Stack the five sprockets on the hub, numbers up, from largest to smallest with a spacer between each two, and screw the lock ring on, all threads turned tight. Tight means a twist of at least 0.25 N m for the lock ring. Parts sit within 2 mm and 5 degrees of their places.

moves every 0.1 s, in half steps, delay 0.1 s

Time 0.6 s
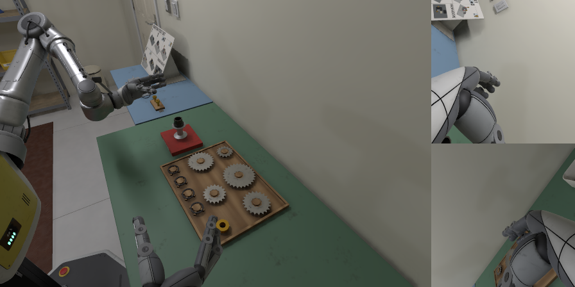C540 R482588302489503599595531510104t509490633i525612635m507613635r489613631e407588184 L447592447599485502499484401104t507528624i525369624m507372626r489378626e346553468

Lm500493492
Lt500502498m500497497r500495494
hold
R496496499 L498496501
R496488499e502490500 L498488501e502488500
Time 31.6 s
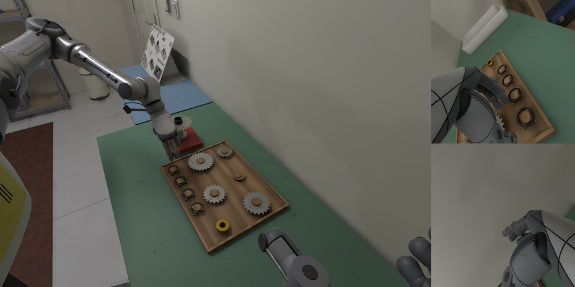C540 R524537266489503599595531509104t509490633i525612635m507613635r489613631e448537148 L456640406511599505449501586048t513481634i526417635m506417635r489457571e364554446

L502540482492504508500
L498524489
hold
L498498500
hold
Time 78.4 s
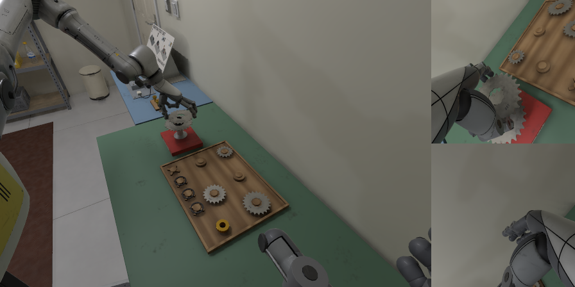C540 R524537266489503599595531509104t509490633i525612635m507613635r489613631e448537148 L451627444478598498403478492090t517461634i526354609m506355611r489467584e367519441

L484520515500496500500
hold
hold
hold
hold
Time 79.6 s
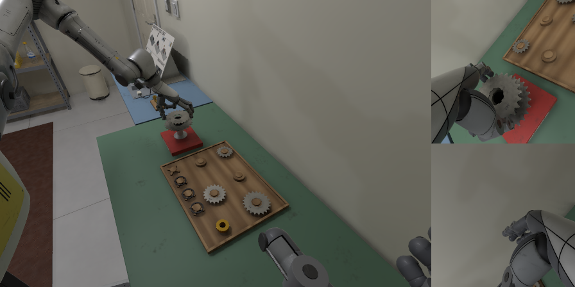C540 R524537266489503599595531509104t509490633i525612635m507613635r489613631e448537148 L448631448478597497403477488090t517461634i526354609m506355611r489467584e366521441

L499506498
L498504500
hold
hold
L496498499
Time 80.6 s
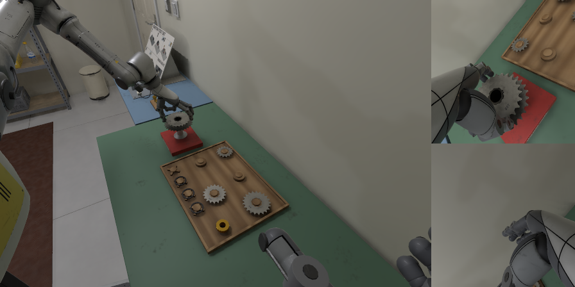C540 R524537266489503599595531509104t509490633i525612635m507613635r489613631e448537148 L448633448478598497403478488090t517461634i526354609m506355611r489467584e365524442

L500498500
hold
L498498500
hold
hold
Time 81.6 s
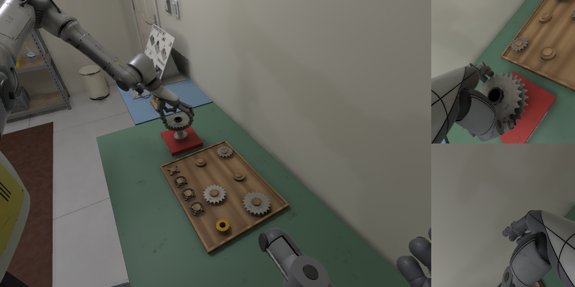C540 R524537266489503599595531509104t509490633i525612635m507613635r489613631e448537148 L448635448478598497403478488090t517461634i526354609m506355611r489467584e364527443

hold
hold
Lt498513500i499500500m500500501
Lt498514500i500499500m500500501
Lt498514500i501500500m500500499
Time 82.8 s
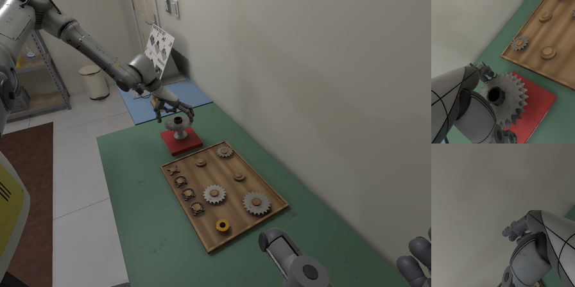C540 R524537266489503599595531509104t509490633i525612635m507613635r489613631e448537148 L448635448478598497403478488104t513481634i526354609m506355610r489467584e363528443

L510496500
L508488500
L502478499
L499468498
L499466498
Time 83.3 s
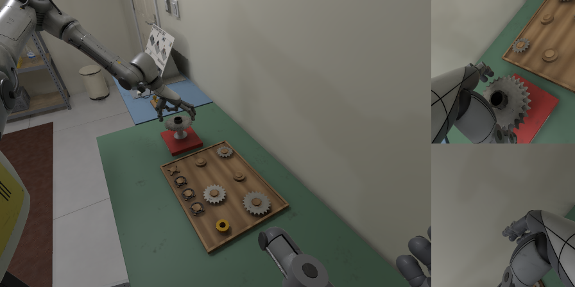C540 R524537266489503599595531509104t509490633i525612635m507613635r489613631e448537148 L450633448478598497403478488104t513481634i526354609m506355610r489467584e364528443

L497478497
L496492499
hold
hold
hold
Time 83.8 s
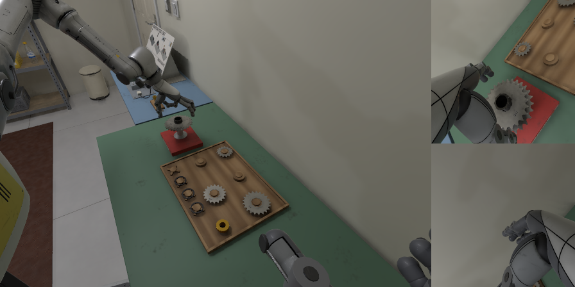C540 R524537266489503599595531510104t509490633i525612635m507613635r489613631e448537148 L450629448478598497403478488104t513481634i526354609m506355610r489467584e366520441

hold
Li500501502m500500501
Lt499507501i500506508m500504505r500499499
Lt497516501i500520519m500512512r501498497
Lt496525499i500529522m501521518r500493491
Lt497519499i500525517m501528520r500492490
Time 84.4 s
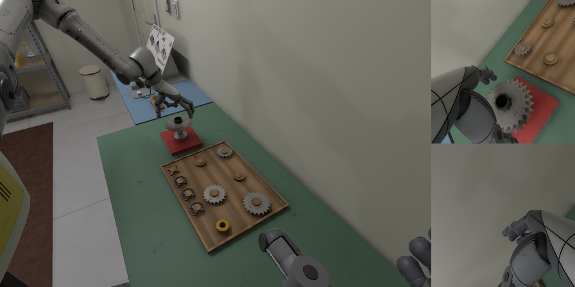C540 R524537266489503599595531509104t509490633i525612635m507613635r489613631e448537148 L450629448478598497403478488104t512492635i526366622m506362619r490466582e366520441

Lt498513498r500494494
Lt499506499i500507503m500513506r500497498
Lr500497498
Lr500498498
L499492498503502497500t501495501i500505501m500504500
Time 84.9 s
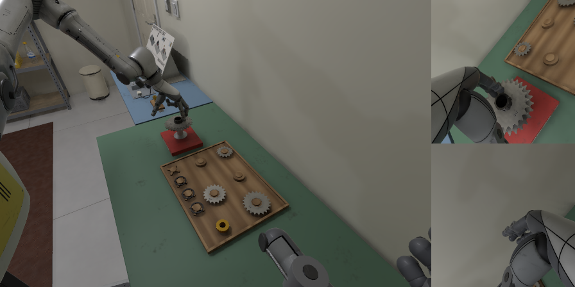C540 R524537266489503599595531509104t509490633i525612635m507613635r489613631e448537148 L450629448478598497403478488104t509510633i526387635m507387635r489458573e366520441

L500484492508504494500t501491501i500508501m500507501
L500478484515508489500t502489500i500511500m500510500
L500480475520512484500t502490500i500510500m500510500
L498484467523516481500t501491500i500510500m500511500
L498490463523516479500t501491500i500510500m500511500
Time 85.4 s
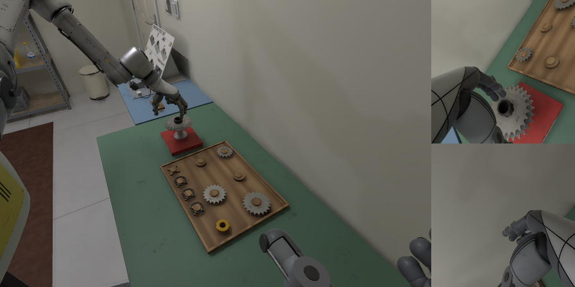C540 R524537266489503599595531510104t509490633i525612635m507613635r489613631e448537148 L451625445487599510401488493080t511497634i526401636m507399635r489457572e367513439

L499494461525518479500t502490500i500511500m500511500
L501496461526520477500t502490500i500511500m500511500
L501496459526522477500t501491500i500505500m500505500
L504498458525522479500t500497500i500504500m500505500
L505500452523526481500t500498500i500502500m500504500
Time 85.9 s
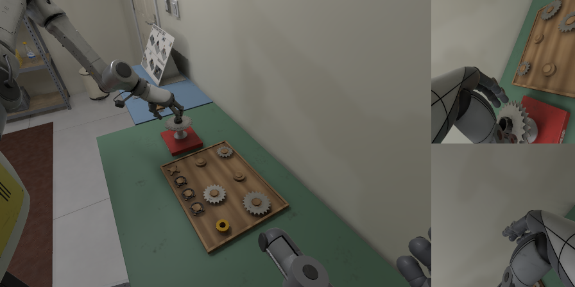C540 R524537266489503599595531510104t509490633i525612635m507613635r489613631e448537148 L452623436510594533401507509052t513483634i526415636m507414635r489457572e363515439

L507500446522530485500t500496499i500505499m500504499r500500499
L507502442517532490500t500501500i500501500m500501500r500500499
L511506435512536494500t500498500i500501500m500502500
L514508433506538499500t500501500i500499500m500500501r500500501
L514512431504540501500r500500501
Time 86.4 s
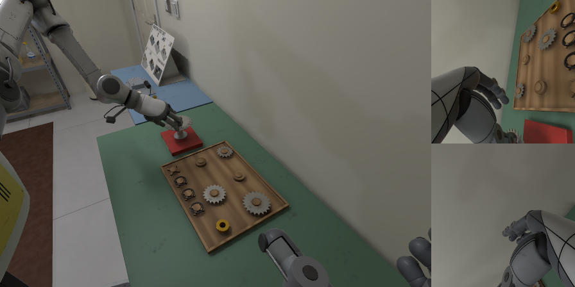C540 R524537266489503599595531510104t509490633i525612635m507613635r489613631e448537148 L456624421530586542409514538047t513481634i526418635m507418635r489457571e363522441

L514514431501540504500i500499500m500499500
L515518436496538509500
L516520442488534516500
L514520448485530521500
L513520454482526523500
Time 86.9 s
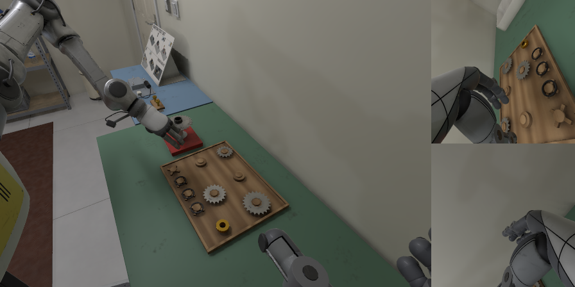C540 R524537266489503599595531509104t509490633i525612635m507613635r489613631e448537148 L460629405535590528425509566048t513481634i526417635m507417635r489457572e366532445

L513518460482522523500
L512520466482520523500
L512524468482518523500
L510528467484516523500e581488505
L510536467484516523500e598486501
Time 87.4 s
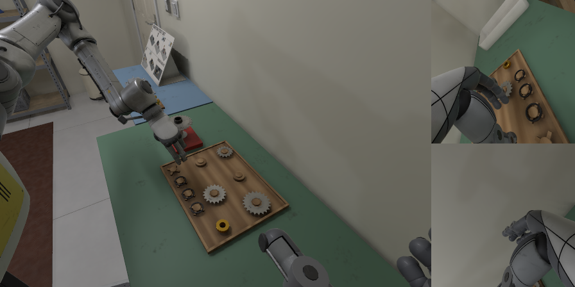C540 R524537266489503599595531509104t509490633i525612635m507613635r489613631e448537148 L463636394519598507437506578048t513481634i526417635m507417635r489457572e378535447

L508548465486516525500
L508552473489512520500
L507550481495506513500
L501536488
L497516493500500502500
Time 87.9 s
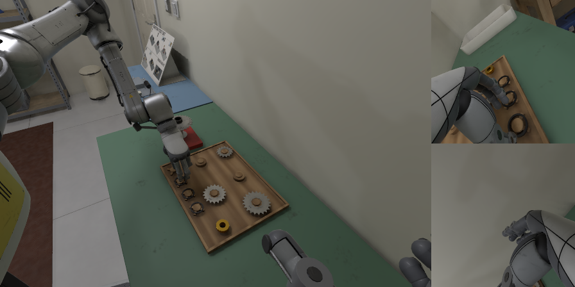C540 R524537266489503599595531509104t509490633i525612635m507613635r489613631e448537148 L465648387502600497445504583048t513481634i526417635m507417635r489457572e402534446

hold
hold
hold
hold
hold
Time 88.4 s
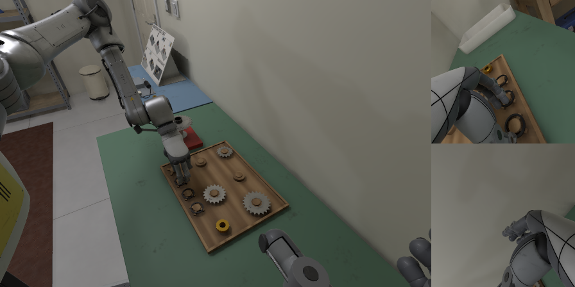C540 R524537266489503599595531509104t509490633i525612635m507613635r489613631e448537148 L465649386502600497445504583048t513481634i526417635m507417635r489457572e403536446

L498500501
hold
hold
L500512500
L500526500
L498530500
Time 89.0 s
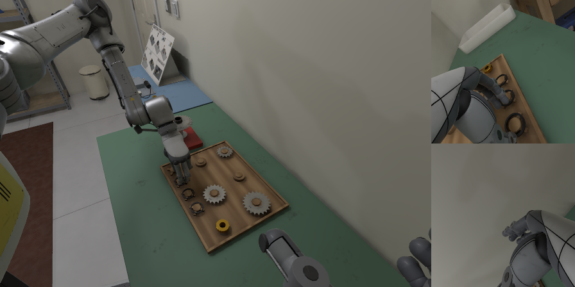C540 R524537266489503599595531510104t509490633i525612635m507613635r489613631e448537148 L465650387502600497445504583048t513481634i526417635m507417635r489457572e404537446

L498526500
L498520500
L498514500
L498508500
L498504500
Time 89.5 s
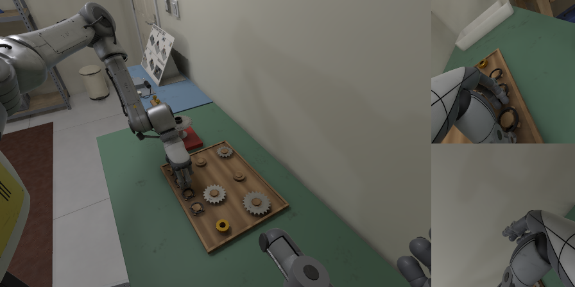C540 R524537266489503599595531509104t509490633i525612635m507613635r489613631e448537148 L465656387502600496445504583048t513481634i526417635m507417635r489457572e404544446

hold
hold
Lt500499501i500502500m500502500
Lt501496501i500505500m500505500
Lm500505500
Lt501495500i500505500m500505500
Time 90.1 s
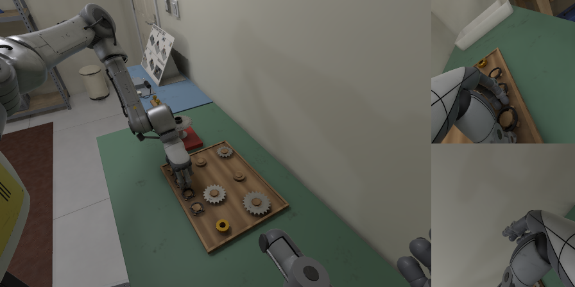C540 R524537266489503599595531510104t509490633i525612635m507613635r489613631e448537148 L465657387502600497445504583045t513481634i526419635m507419635r489457572e404544446

Lt501494500i500505500m500505500
Lt501494500i500505500m500505500
Lt500499500i500505500m500501500
Lt501495499i500501500m500502499r500500499
L498500500t501494499r500500497
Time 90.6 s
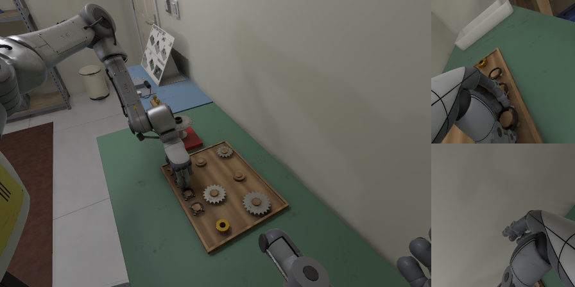C540 R524537266489503599595531510104t509490633i525612635m507613635r489613631e448537148 L465657387502600497445504583038t514479635i526425636m507425636r489457572e404544446

L498498500
L498492500r500500497
L498486500i499502499r500499498
L498480500
L498474500
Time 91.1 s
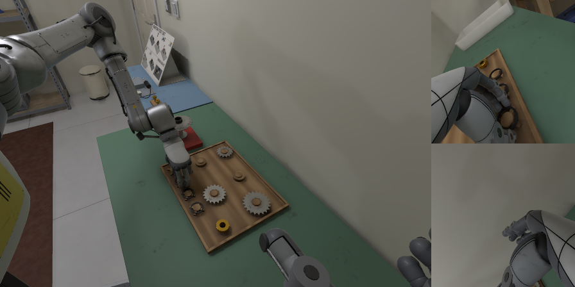C540 R524537266489503599595531509104t509490633i525612635m507613635r489613631e448537148 L465656387502600497445504583037t514478635i526425636m507424635r489457568e404543446

L498474500
L499482498
hold
L498498500
hold
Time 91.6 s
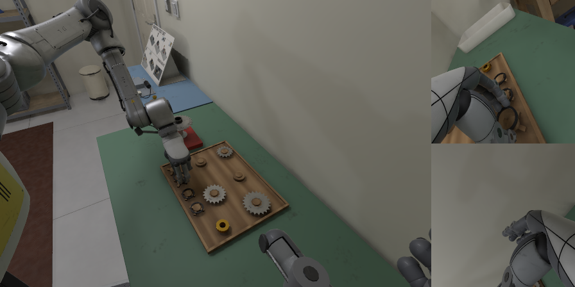C540 R524537266489503599595531510104t509490633i525612635m507613635r489613631e448537148 L465651387502600497445504583037t514478635i525425635m507424635r489456567e403538446

hold
L497480505
L497460512500498500500
L498452518
L495460521500496500500
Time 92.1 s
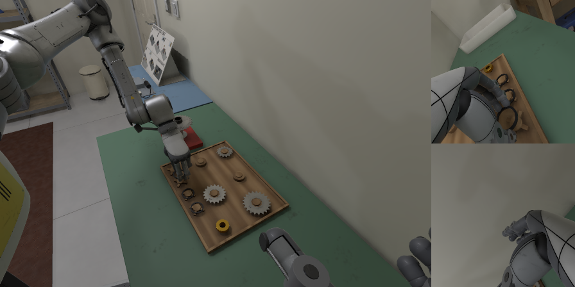C540 R524537266489503599595531509104t509490633i525612635m507613635r489613631e448537148 L465647388502600496445504583037t514478635i525425635m507424635r489456567e403533446

L498462524500496500500
L501464523500496500500e491466494
L499462533502494500500e467482500
L488464544501492502500e448490504
L486462552500490502500e446488502
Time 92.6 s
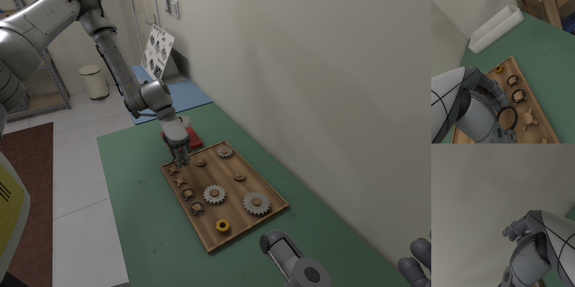C540 R524537266489503599595531510104t509490633i525612635m507613635r489613631e448537148 L465637394503600497441504581037t514478635i525425635m507424635r489456567e399523444

L487460565500486502500e440490500
L489458582500482500500e431492498
L489462598500478500500e427500497
L487470606500474500500e433508497
L487480610500474500500e445512497
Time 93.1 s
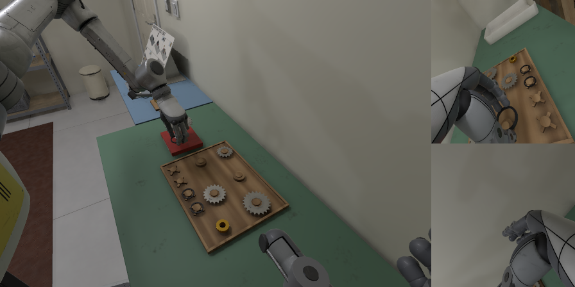C540 R524537266489503599595531510104t509490633i525612635m507613635r489613631e448537148 L462627413504600498430504572037t514478635i525425635m507424635r489456567e381521444

L487488610500474500500e457512498
L487498606502474500500
L488506596502476500500t500495499i500502500r500500499
L492514576502480499500t500495499
L493524554502486499500t500495499
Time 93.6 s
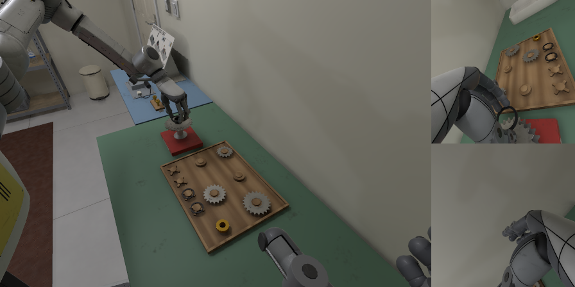C540 R524537266489503599595531509104t509490633i525612635m507613635r489613631e448537148 L460625438504600498417504556037t514478635i525425635m507424635r489456567e371524444

L495524532502492500500t499495499
L497512514502496500500t499495499
Lt499495499
L499498498t499495499
Lt499495499
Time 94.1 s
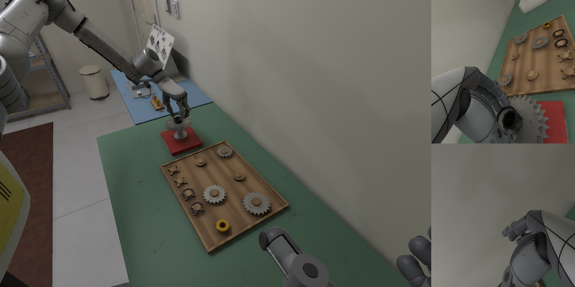C540 R524537266489503599595531509104t509490633i525612635m507613635r489613631e448537148 L459629449504600499412504548037t514478634i526425636m507424635r489456566e373525444

L499500498t499495499
L499504498t499495499
L497508495t499495499
L497510497t499495499
L499506498t499495499
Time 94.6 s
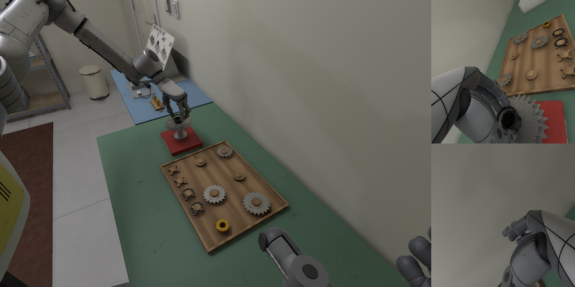C540 R524537266489503599595531509104t509490633i525612635m507613635r489613631e448537148 L459630449504600499412504548037t514478634i526425636m507424635r489456566e373525444

L500502498t499495499
Lt499495500
L500500500t499495500
Lt499495499
L496498501t499495499
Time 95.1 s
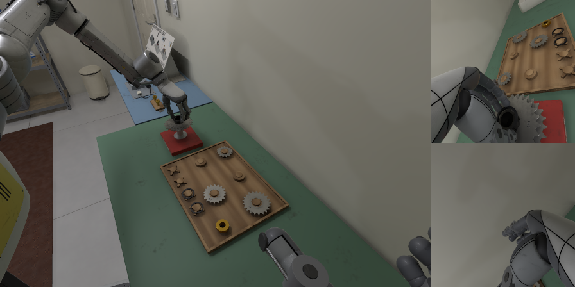C540 R524537266489503599595531509104t509490633i525612635m507613635r489613631e448537148 L459632449504600500412504548037t514478634i526425636m507424635r489456566e374526444

Lt499495499
L495500497t499495499
L497500495t499495499
L501498496t499495499
Lt499495499
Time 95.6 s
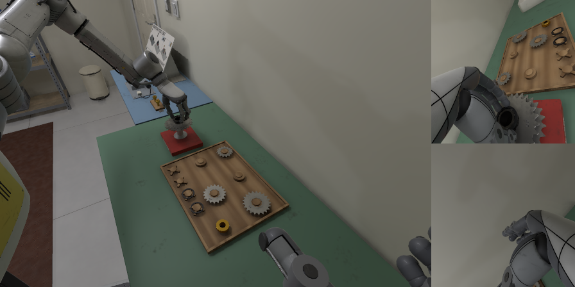C540 R524537266489503599595531509104t509490633i525612635m507613635r489613631e448537148 L458632449504600500412504548037t514478634i526425636m507424635r489456566e374526444

L500498498t499495499
L500502500t499495500
L498508500t499495500
L497508497t500495500
L497504497t500494499
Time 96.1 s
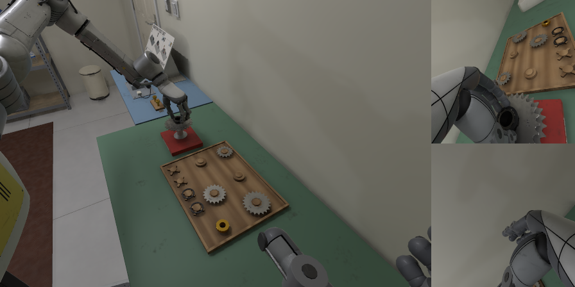C540 R524537266489503599595531509104t509490633i525612635m507613635r489613631e448537148 L459632449504600500412504548038t514479634i526425636m507425635r489456566e374526445

Lt500495499
Lt500495499
Lt500495499
Lt500495499
Lt500497500i500501500m500501500
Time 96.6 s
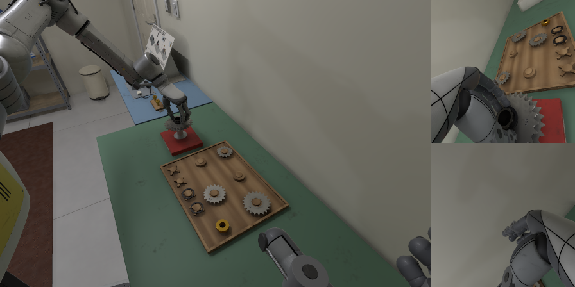C540 R524537266489503599595531509104t509490633i525612635m507613635r489613631e448537148 L458633449504600500412503548037t514478634i526425636m507424635r489456566e375526445

Lt500500501i500500501m500501500
Lt500501500i500499500m500499500
hold
Lt500501500i500498500m500498500
Lt500502500i500498500
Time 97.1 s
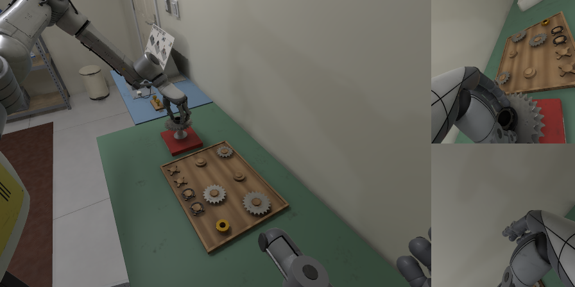C540 R524537266489503599595531509104t509490633i525612635m507613635r489613631e448537148 L458633448504600500412503548039t514480634i526424636m507423636r489456566e375526445

Lt499505500i500496500m500496500
Lt499506500
Li500497500
Lt499504500
hold
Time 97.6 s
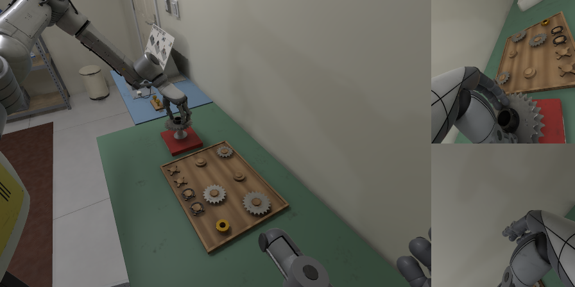C540 R524537266489503599595531509104t509490633i525612635m507613635r489613631e448537148 L458633448504600500412503548049t513485634i526420636m507419636r489456566e375526445

L498498500
L498492500
L498484500
L500478500t500498500i500498500m500498500r500500501
L499474498t501496500r500501503
L499476498t501495500r500501504e488502499
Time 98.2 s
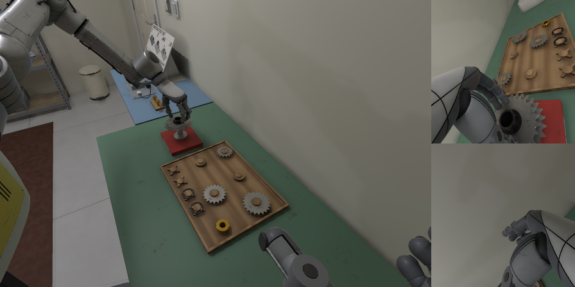C540 R524537266489503599595531509104t509490633i525612635m507613635r489613631e448537148 L458631449504600500412504548051t513486634i526419636m507419636r489456566e373525444

hold
Lr500500502
hold
L500498500
hold
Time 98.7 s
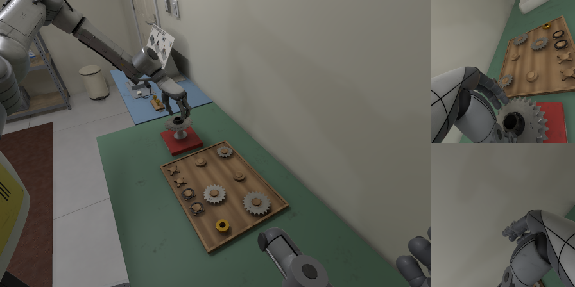C540 R524537266489503599595531509104t509490633i525612635m507613635r489613631e448537148 L458628448504600500412504548048t513482634i526417636m507417636r489457571e371525444

hold
Le498508501
hold
Le495514503
hold
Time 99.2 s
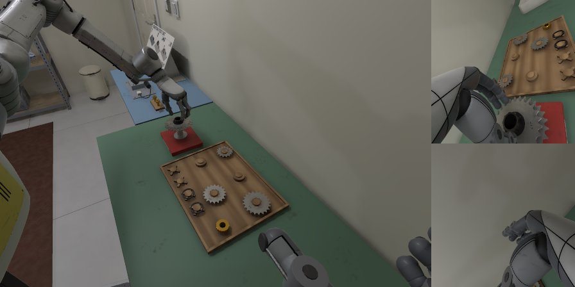C540 R524537266489503599595531509104t509490633i525612635m507613635r489613631e448537148 L458628449504600500412503548048t513481634i526417636m507417636r489457571e371526444

hold
Le498508501
hold
Le491516502
hold
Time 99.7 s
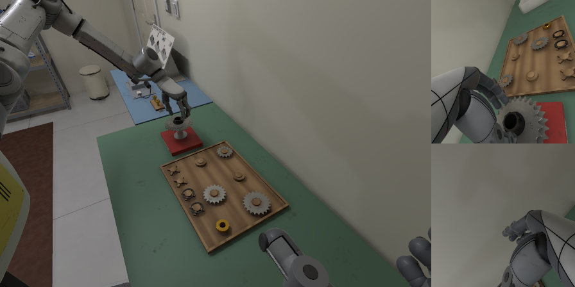C540 R524537266489503599595531509104t509490633i525612635m507613635r489613631e448537148 L459628449504600500412504548048t513481634i526417636m507417636r489457571e369528444

hold
Le498512501
Le491518502
hold
L499496496t500502500i500498500m500498500e496510501
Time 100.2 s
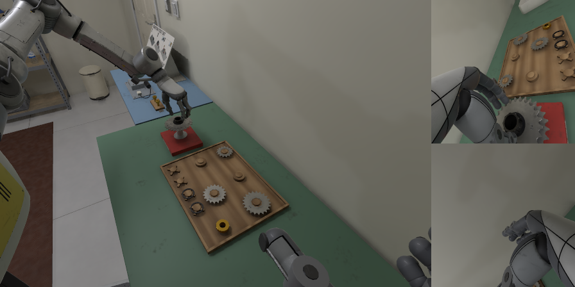C540 R524537266489503599595531510104t509490633i525612635m507613635r489613631e448537148 L459628449504600500412504548048t513481634i526417636m507417636r489457571e367531445

L507494487506498493500t499505500i500494500m500495500e494502499
L511492478513496489500t499509500i500491500m500491500e491492496
L520490468518496484500t498510500i500489500m500490500
L524490460519496480500t498511500i500489500m500489500
L524494458520494478500t498511500i500489500m500489500
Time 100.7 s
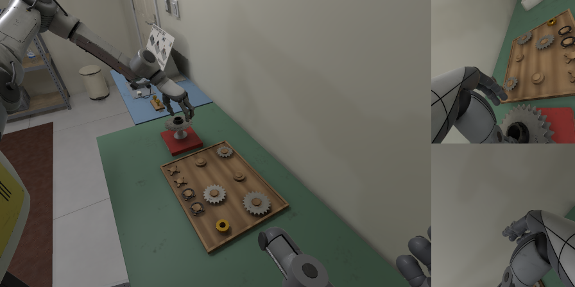C540 R524537266489503599595531510104t509490633i525612635m507613635r489613631e448537148 L462627445510599507412506546064t512489634i526408636m507409636r489457571e365530444

L519500461517494481500t498511500i500489500m500489500
L518504459517494481500
L527500453519494474500
L536500445518492467500e451644499
L547500433515492464500
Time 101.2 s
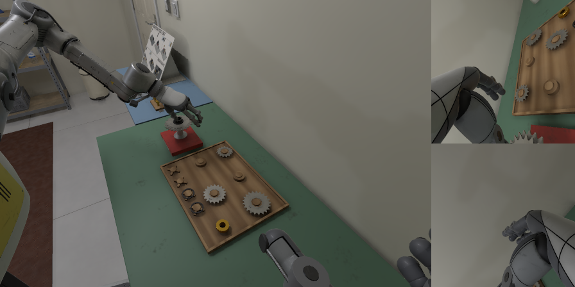C540 R524537266489503599595531510104t509490633i525612635m507613635r489613631e448537148 L470626434530592525412518543093t510504634i526394636m507395636r489457571e358540444

L555504423508492465500
L565504417499492469500
L568506413491492475500m500499500
L568506413486494482500
L568508413480494487500
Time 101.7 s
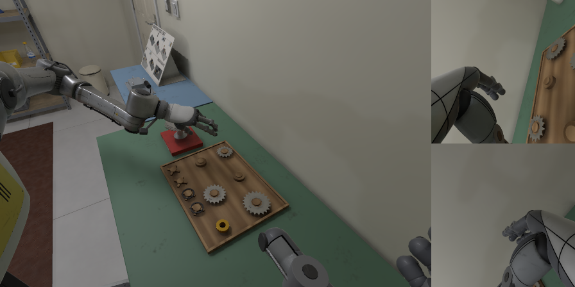C540 R524537266489503599595531509104t509490633i525612635m507613635r489613631e448537148 L486628414550581529415539536093t510504634i526394636m507394636r489457571e357581439

L567508415480494489500
L567512415479494493500e579590459
L567514415477492501500e593568464
L568514419477492511500e605548471
L565516425477492519500e614528479
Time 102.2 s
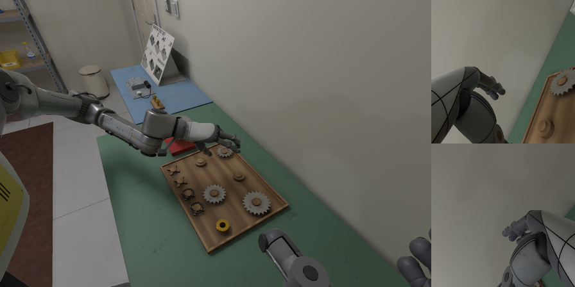C540 R524537266489503599595531509104t509490633i525612635m507613635r489613631e448537148 L504631391552584517415548521094t510504634i526394636m507394636r489457571e377606430

L562516430478494526500e617512484
L556518437480494532500
L553520442484492535500
L550522444487492536500
L548526444490494535500
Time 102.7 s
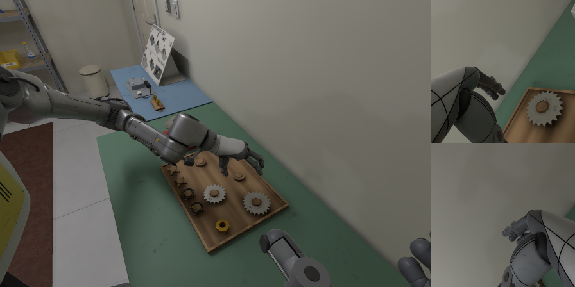C540 R524537266489503599595531509104t509490633i525612635m507613635r489613631e448537148 L519637374527596505404526508094t510504634i526394636m507394636r489457571e406610424

L545532449493494531500
L539538456494494527500
L531540466496496518500
L520534476498498510500
L509518490
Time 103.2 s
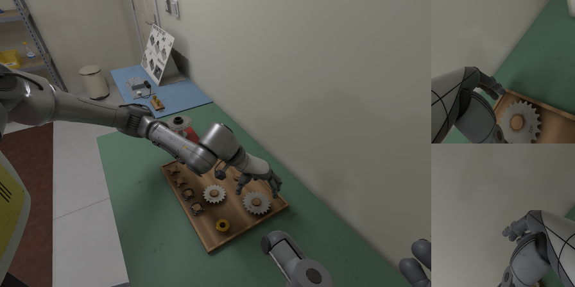C540 R524537266489503599595531510104t509490633i525612635m507613635r489613631e448537148 L529647362503600500400503503094t510504634i526394636m507394636r489457571e428610413

L500504498
hold
hold
hold
L499512504
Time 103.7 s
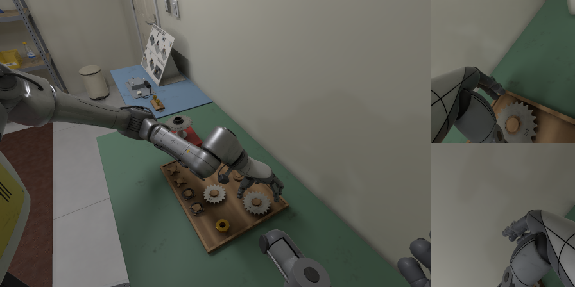C540 R524537266489503599595531510104t509490633i525612635m507613635r489613631e448537148 L529649361502600500400502503094t510504634i526394636m507394636r489457571e430611411

L499524506
L497530503
L496526501
L496520501
L498514501
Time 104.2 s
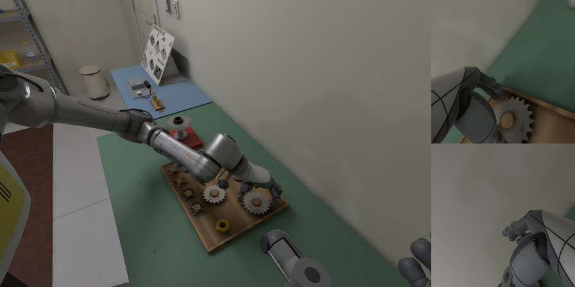C540 R524537266489503599595531510104t509490633i525612635m507613635r489613631e448537148 L529655361502600500400502503094t510504634i526394636m507394636r489457571e428613410

L500508502e502496500
hold
hold
hold
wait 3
L496498501
